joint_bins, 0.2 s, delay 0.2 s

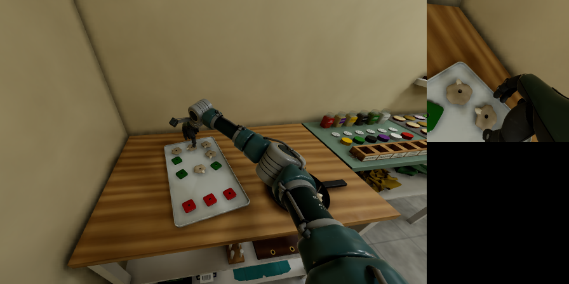R joints 76 20 -65 57 57 -64 18, 755 -67 914, -1 -1 -100, 96 28 -1, 55, tips 15 11 125, 24 82 126, 6 82 125, -10 40 66, -22 40 59. Torso joints 638. Base. Head -14 37. Camera 140 -23 1373, 77 -19 -61, -25 -97 0

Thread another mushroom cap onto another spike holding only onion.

128 127 128 127 129 128 127 147 128 128 128 128 128 128 128 128 128 128 128 128 128 128 128 128 128 128 128 128 128
